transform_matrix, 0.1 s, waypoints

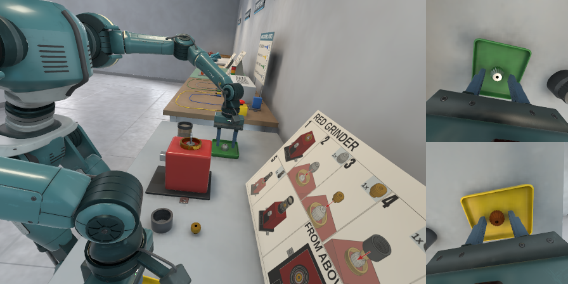R 498 -394 20, 1 0 -100, 4 -100 0, 48. L 565 227 32, 0 0 -100, -99 -12 0, 50. Base. Camera 624 -562 408, -12 89 -43, 98 19 11
right matrix: 0.999 0.036 0.007 0.498 0.036 -0.999 0.003 -0.394 0.007 -0.002 -1.000 0.020; gripper: 0.048
left matrix: 0.121 -0.993 0.002 0.565 -0.993 -0.121 0.002 0.227 -0.002 -0.003 -1.000 0.032; gripper: 0.050
base: 0.000 0.000 0.000

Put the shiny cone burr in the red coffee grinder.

right matrix: 0.999 0.037 0.007 0.498 0.037 -0.999 0.003 -0.394 0.007 -0.002 -1.000 0.020
left matrix: 0.123 -0.992 0.006 0.565 -0.992 -0.123 -0.004 0.227 0.005 -0.006 -1.000 0.024
